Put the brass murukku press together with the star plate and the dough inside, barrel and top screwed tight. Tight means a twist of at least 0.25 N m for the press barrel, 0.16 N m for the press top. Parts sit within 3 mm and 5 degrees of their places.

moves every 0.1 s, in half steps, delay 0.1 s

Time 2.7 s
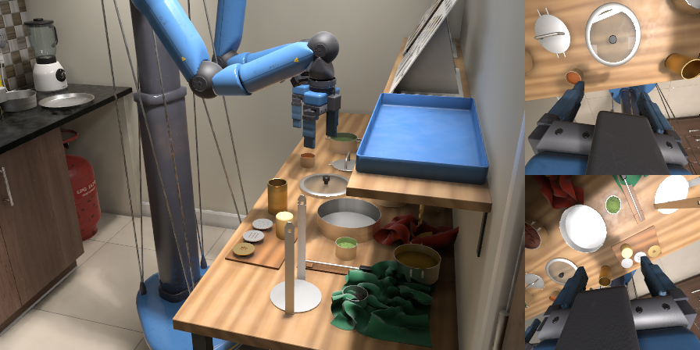C524 R533611552500600500437500422094e461575577 L533629646500600500438500422094e467585688

hold
R494492497498504496500
R485482490494510489500
R468466479491520480500
R448448467490532469500
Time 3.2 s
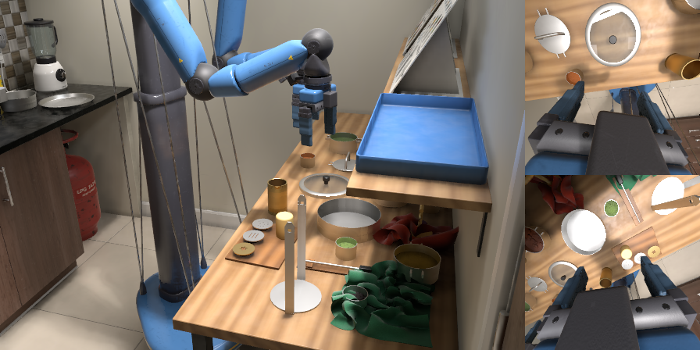C524 R531608550506600497433502426094e459576578 L533629646500600500438500422094e467585688

R438434461489540463500
R434430458490540460500
R445442466493532465500
R463462479497522477500
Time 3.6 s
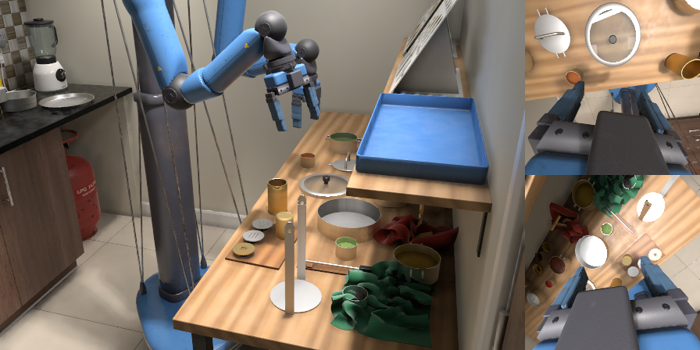C524 R517594542531594484418518446094e443583581 L533629646500600500438500422094e467585688

R483480489498512488500
hold
R501498497
hold
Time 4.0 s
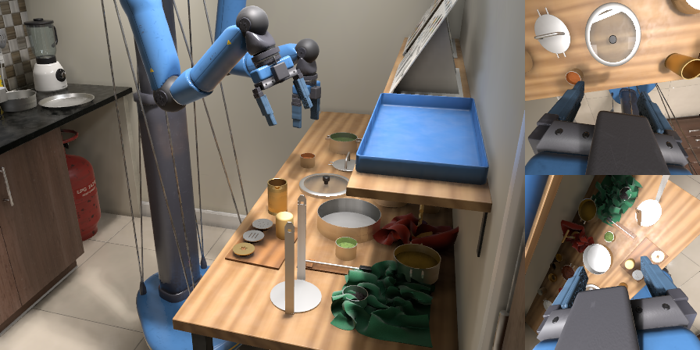C524 R514590540537591480415524452094e436585583 L533629646500600500438500422094e467585688

hold
R498500501
hold
L498498501
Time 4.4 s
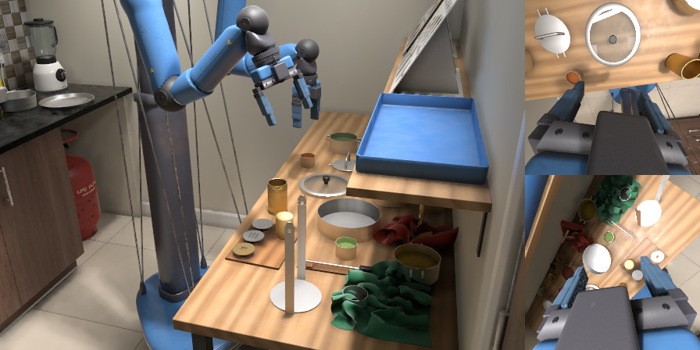C524 R514590540537591480415524452094e436585582 L533629646500600500438500422094e467585688

hold
R498500501
hold
hold
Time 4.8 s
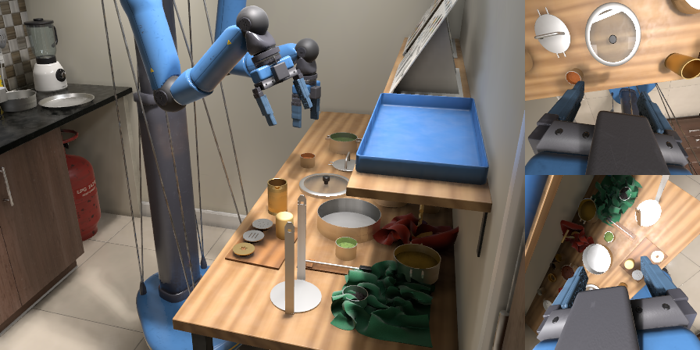C524 R514590540537591480415524452094e436585583 L533629646500600500438500422094e467585689

B501500499
B504501490
R502500499 B509503474
B515505458
B519505446
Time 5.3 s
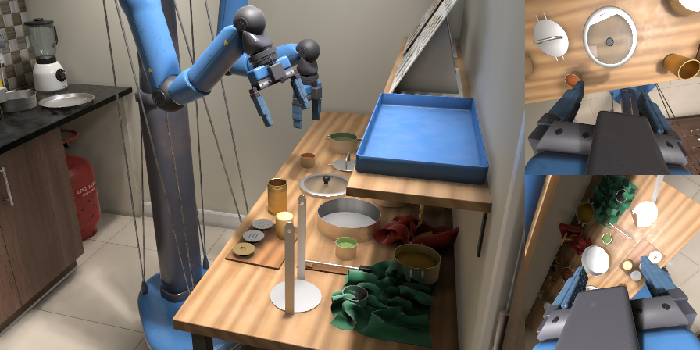C524 R511589537536591478414524456094e436585582 L534629642500600500435500424094e470585687

B522506438
B524506435
B523506438
B519505446
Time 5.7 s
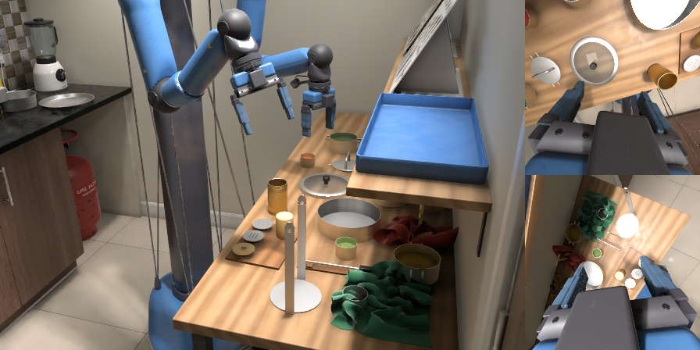C524 R499590520532591472407524472094e433585579 L541629619500600500422500437094e486585675

B514504457
B509503473
B504501489
hold
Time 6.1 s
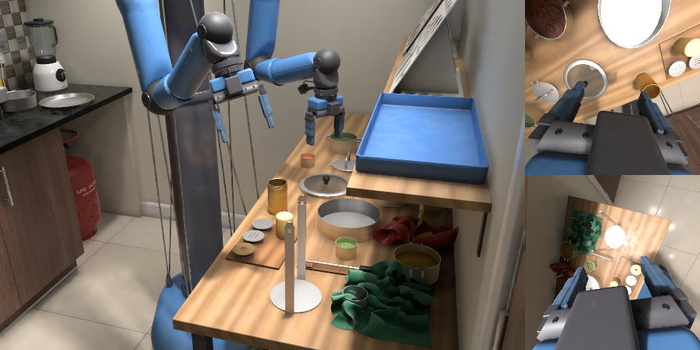C524 R488590510528591468404524485094e430585577 L543629602500600501415500448094e496585666

hold
hold
hold
hold
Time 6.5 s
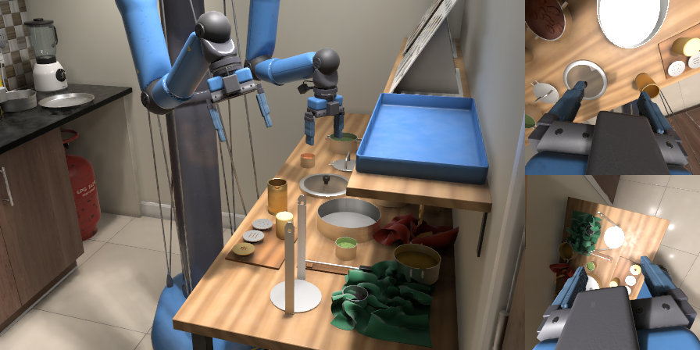C524 R487590510528591468404524485094e430585577 L542629603500600500414500448094e496585665

hold
R500510500e500510500 L500510500e500510500
R498526501e500526500 L498526501e500526500
R498540501e498538501 L498540501e500538500
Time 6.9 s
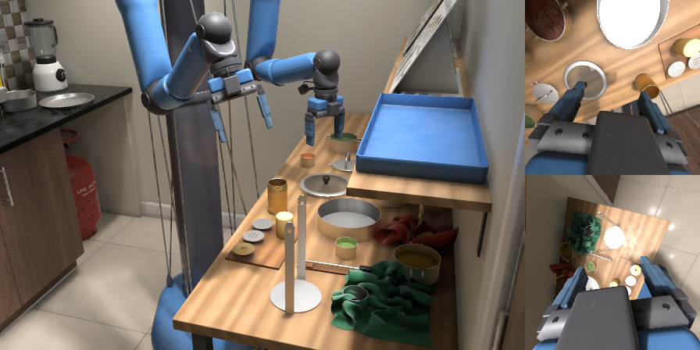C524 R488591510528591468404524485094e430586577 L543630602500600500414500448094e496586665

R500548500e496542505 L500548500e498540501
R502546499e497540504 L502546499e498540501
R500540500e500540500 L500540500e500540500
R500540500e500540500 L500540500e500540500
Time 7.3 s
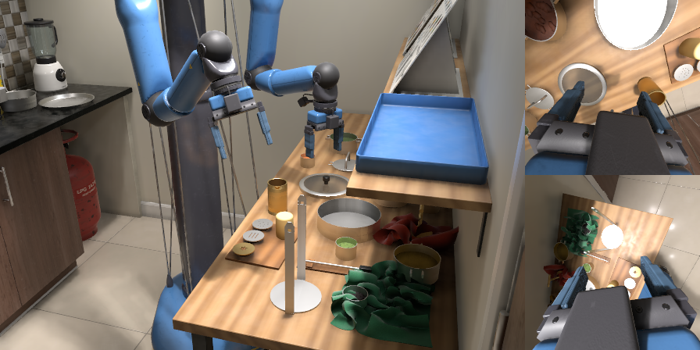C524 R488601510528591468404524485094e429595577 L543640602500600500414500448094e495594666

R500538500e500540500 L500538500e500540500
R499532503e503538496 L500532500e502540499
R498518501e506530494 L500518500e502532499
R500504500
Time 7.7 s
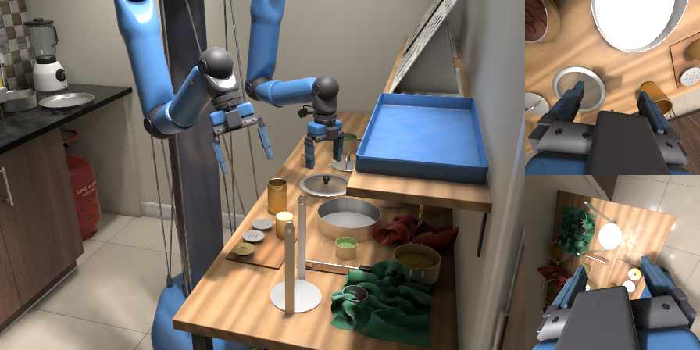C524 R488609510528591468404524485094e429603577 L543648602500600500414500448094e496603665

hold
hold
hold
R500500500 L502500504500500500495
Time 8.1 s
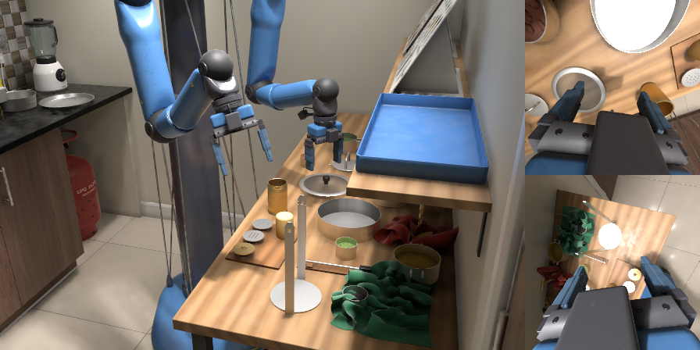C524 R488610510528591468404524485094e430605577 L543649602500600500414500448094e496605665

L517502507
L537506510497500499500
L571512518495500498505
L599518528494500497500
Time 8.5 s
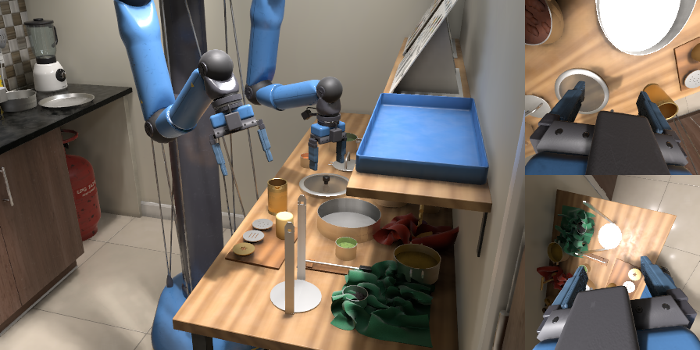C524 R488610510528591468404524485094e430605577 L547650604500600499414499448089e495605663

L611522537493500495500
L615522544489500492500
L615524549485500490500
L611524554484500488500
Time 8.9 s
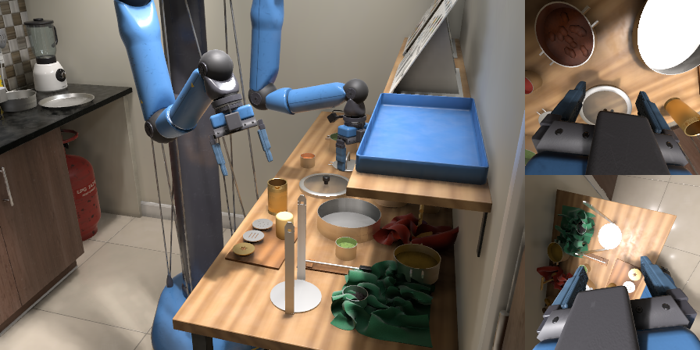C524 R488610510528591468404524485094e430605577 L570654611502600492414498449089e499607653

L607524558483500486500
L606526561481500485500
L604528562480498484500
L601528564479498482500
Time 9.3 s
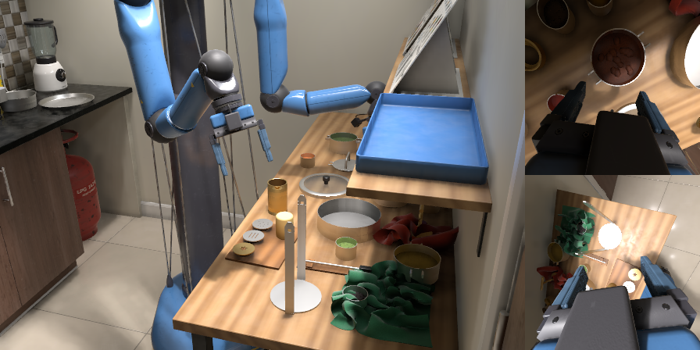C524 R488610510528591468404524485094e430605577 L594660623510597478414497449089e510608648

L601530564479500482500
L600532562479498482500
L596532559480498484500
L589532554481498485500
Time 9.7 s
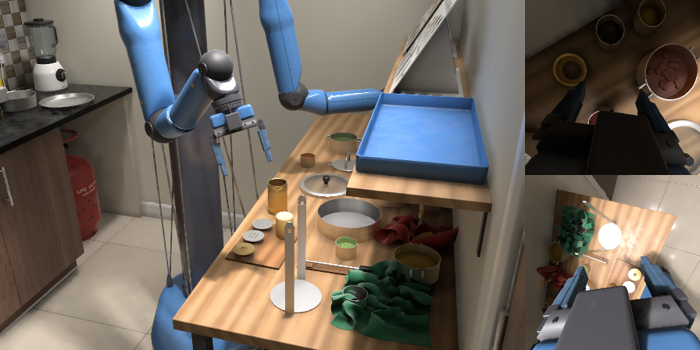C524 R488610510528591468404524485094e430605577 L617667636522590461414499449089e525606650

L565526540484498488500
L541518525491498491500
L519508510
hold
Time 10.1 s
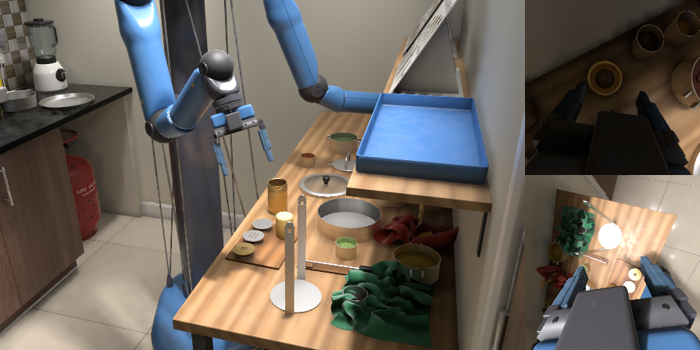C524 R488610510528591468404524485094e430605577 L632673645529582451415499448089e540601656

hold
hold
hold
L501500502
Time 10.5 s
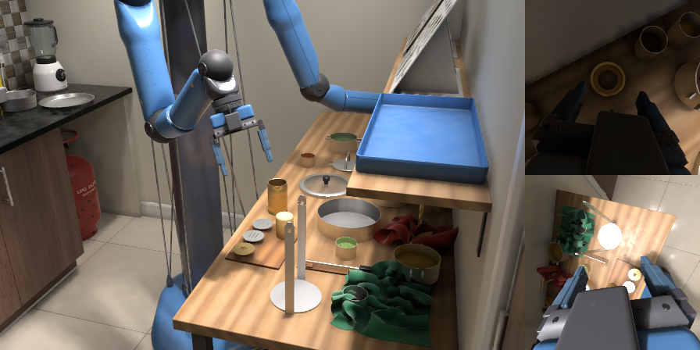C524 R488610510528591468404524485094e430605577 L632673645530582451415500448089e541601656

L503500501
hold
L500500500
L500500500
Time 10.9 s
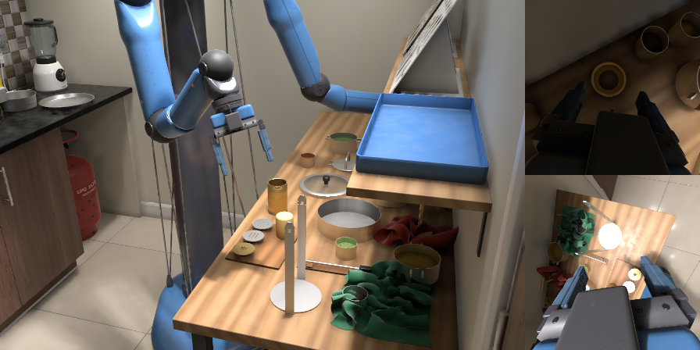C524 R488610510528591468404524485094e430605577 L633673645530582451415500448089e541601656

hold
hold
L506506494
L515514490
L523522483499502498500
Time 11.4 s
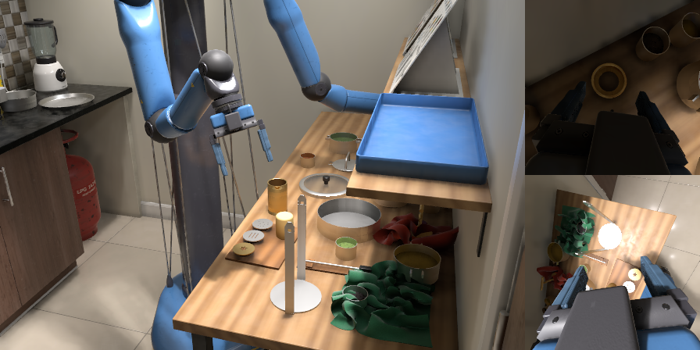C524 R488610510528591468404524485094e430605577 L634674644530582451415500448089e542601656

L527528479
L520526482
L511520487
L503510494
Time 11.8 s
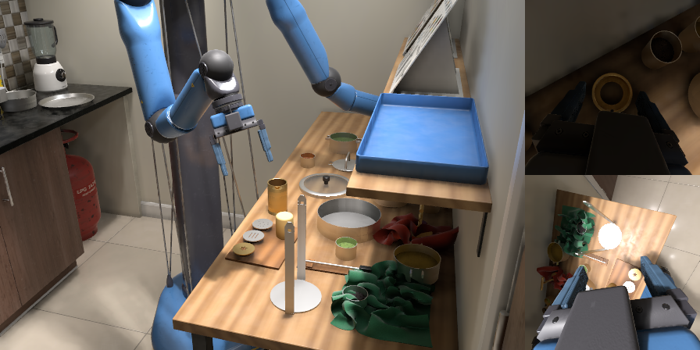C524 R488610510528591468404524485094e430605577 L639680640530582451414500448089e550597656

hold
hold
hold
hold
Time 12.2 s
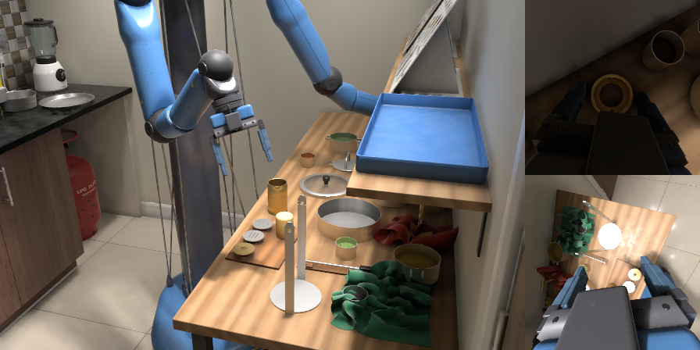C524 R488610510528591468404524485094e430605577 L639681640530582451414500448089e551597656

hold
L499498498
hold
hold
hold
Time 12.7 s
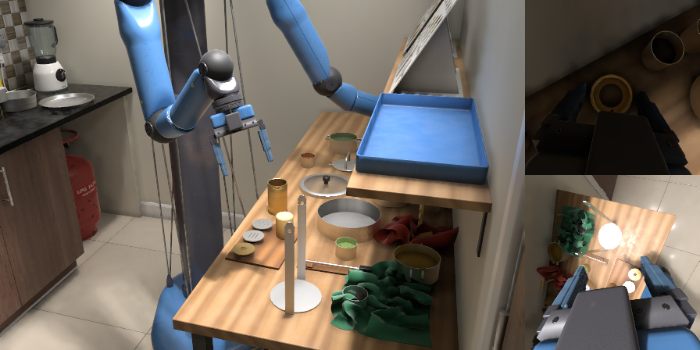C524 R488610510528591468404524485094e430605577 L639681640530582451414500448089e551597656

L500500500500500500471
hold
hold
hold
hold
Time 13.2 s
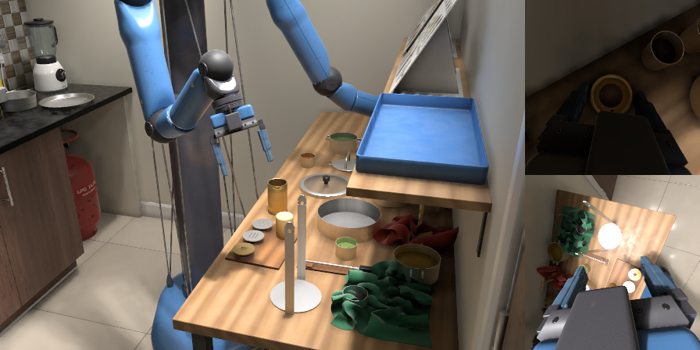C524 R488610510528591468404524485094e430605577 L639681640530582451414500448073e551597656

hold
L497492499
L495482496499500503500
L484466484497498504500
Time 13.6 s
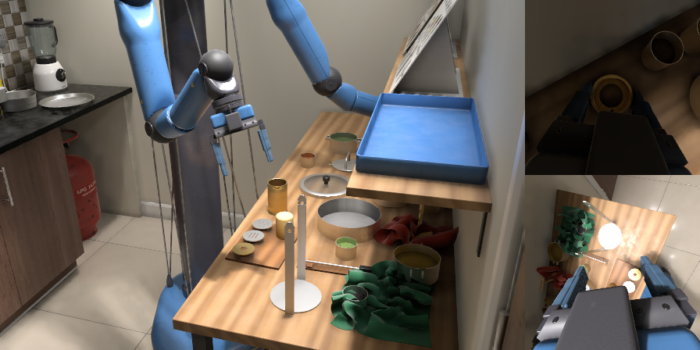C524 R488610510528591468404524485094e430605577 L639680640530582451414500448070e550597656

L466450466497496506500
L446442447496498509500
L432442432494502510500
L421448422493504508500
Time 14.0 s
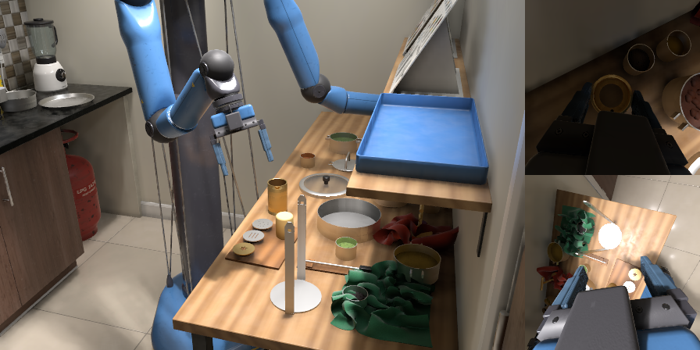C524 R488610510528591468404524485094e430605577 L631671633527582450416495447070e539602652

L418458420497506506500
L417466418498508505500
L414474417497510504500
L411480416498512501500
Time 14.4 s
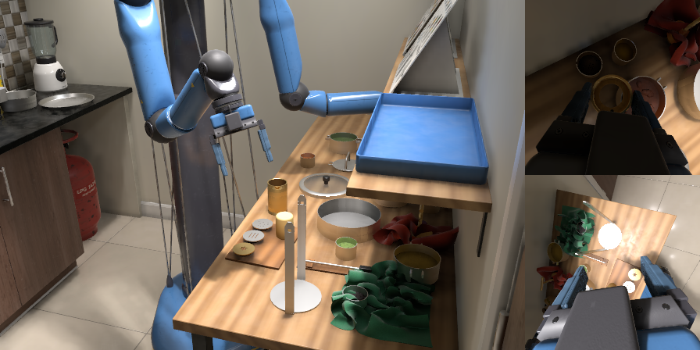C524 R488610510528591468404524485094e430605577 L613661616521583448414490450070e521607648

L411486416498514501500
L410490414500516500500
L410494414500516500500
L411498416500516500500
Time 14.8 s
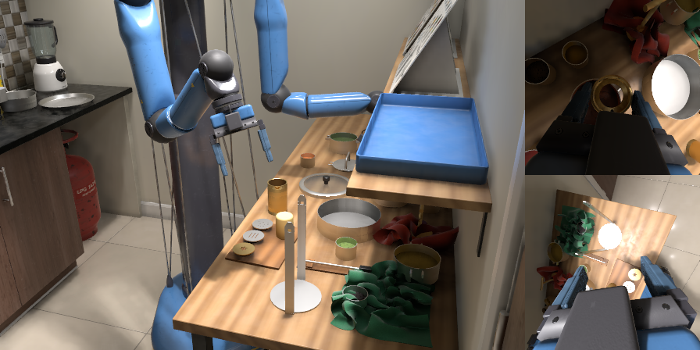C524 R488610510528591468404524485094e430605577 L593658597515583447410490458070e507608649

L410502417499518498500
L409504415499518498500
L410504417499518498500
L410506417499518498500
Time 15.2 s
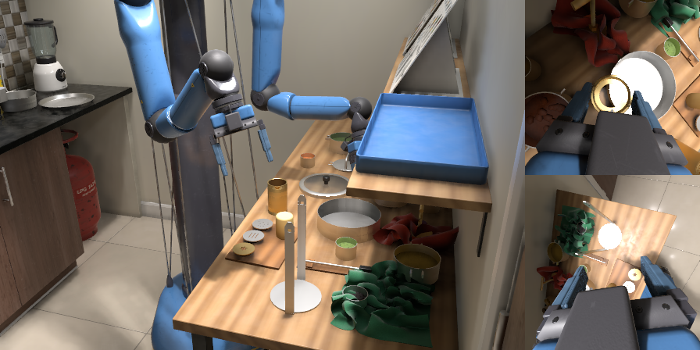C524 R488610510528591468404524485094e430605577 L573658579509584446405491470070e500607654

L410508417499518498500
L408508418499518498500
L408508418499518498500
L408510418499518498500
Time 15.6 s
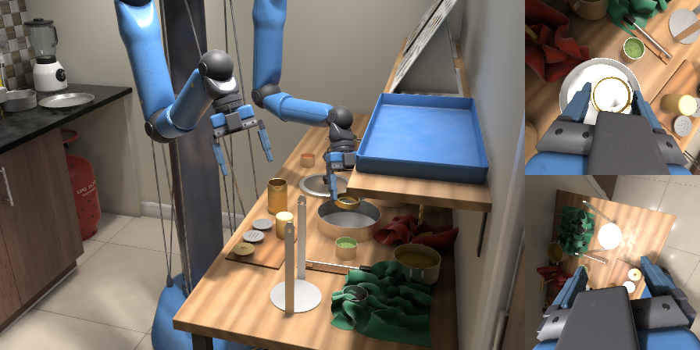C524 R488610510528591468404524485094e430605577 L552660562504584445402493482070e502607657

L406512419499518498500
L407514421499518498500
L405514422499518498500
L405514422497518499500
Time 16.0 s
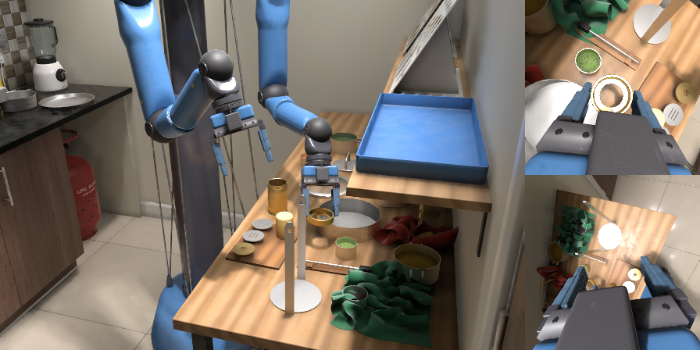C524 R488610510528591468404524485094e430605577 L532662545499584445400495495070e507607652

L405516422497518499500
L404518424499518498500
L403516425499518498500
L403518425497518499500
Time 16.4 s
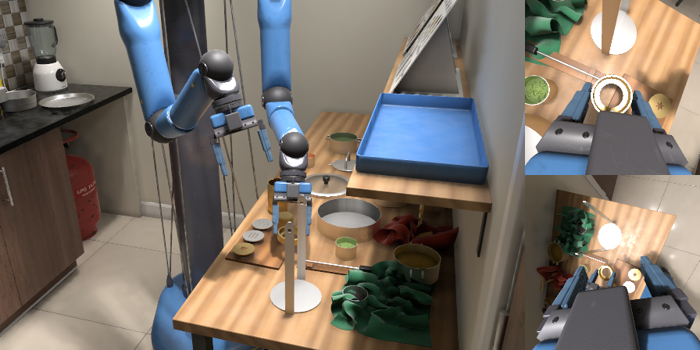C524 R488610510528591468404524485094e430605577 L511666528493583445400497508070e509607639

L403518425497518499500
L404520427496518497500
L405522429496520497500
L417524438497518499500
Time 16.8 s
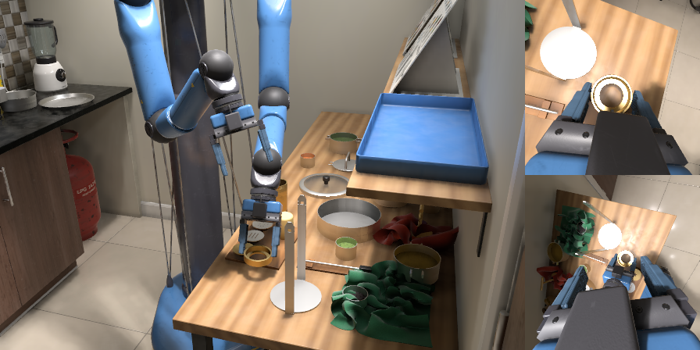C524 R488610510528591468404524485094e430605577 L489671512487583445402499521070e505604622

L437522455497514499500
L463526474497508499500
L485530490
L497524499500502500515
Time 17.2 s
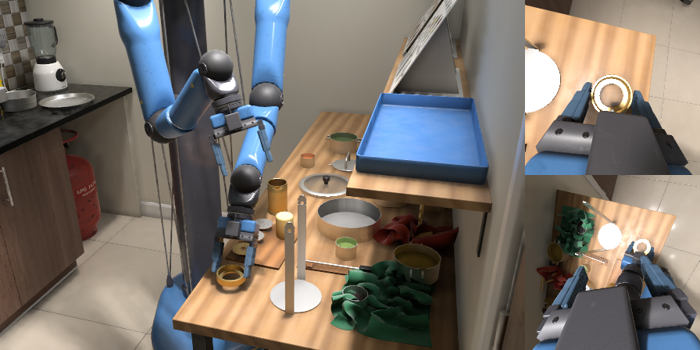C524 R488610510528591468404524485094e430605577 L475677502482582445405500531070e500597606

hold
hold
L500498500
hold
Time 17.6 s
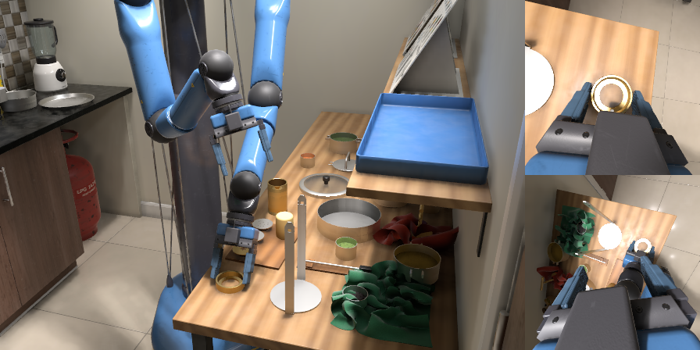C524 R488610510528591468404524485094e430605577 L474680502482582445405500532078e499595604

hold
hold
hold
L500482500
L501464502
